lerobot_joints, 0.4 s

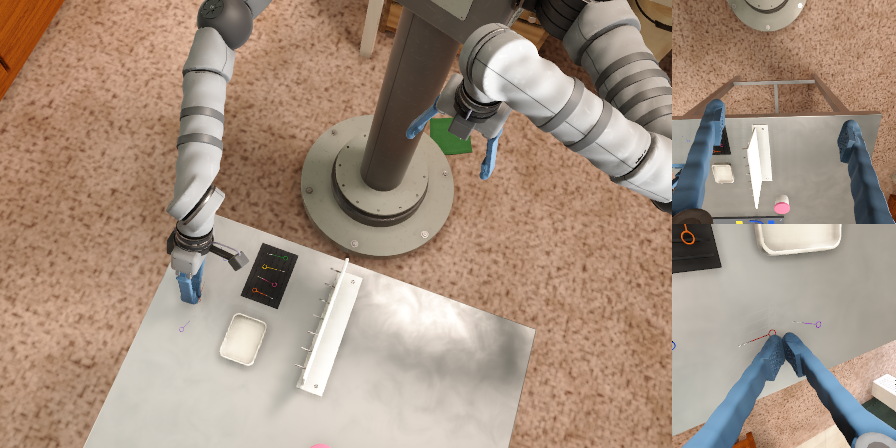R joints 71 5 -76 42 -139 70 -91, 775 -37 30, 41 15 -90, 85 31 43, 0. L joints 100 54 -72 130 -117 134 -144, 356 215 321, 0 0 -100, -11 99 0, 124. Camera 893 288 1243, -32 -15 -94, -59 80 8
{"right_j1.pos": 70.7, "right_j2.pos": 5.2, "right_j3.pos": -75.7, "right_j4.pos": 42.3, "right_j5.pos": -139.0, "right_j6.pos": 69.5, "right_j7.pos": -90.7, "right_grip.pos": 0, "left_j1.pos": 100.3, "left_j2.pos": 54.5, "left_j3.pos": -71.8, "left_j4.pos": 130.1, "left_j5.pos": -117.3, "left_j6.pos": 134.1, "left_j7.pos": -143.9, "left_grip.pos": 100}

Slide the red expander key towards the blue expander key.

{"right_j1.pos": 69.5, "right_j2.pos": 3.4, "right_j3.pos": -76.1, "right_j4.pos": 40.5, "right_j5.pos": -139.5, "right_j6.pos": 67.8, "right_j7.pos": -89.6, "right_grip.pos": 0, "left_j1.pos": 100.3, "left_j2.pos": 54.5, "left_j3.pos": -71.8, "left_j4.pos": 130.1, "left_j5.pos": -117.3, "left_j6.pos": 134.1, "left_j7.pos": -143.9, "left_grip.pos": 100}
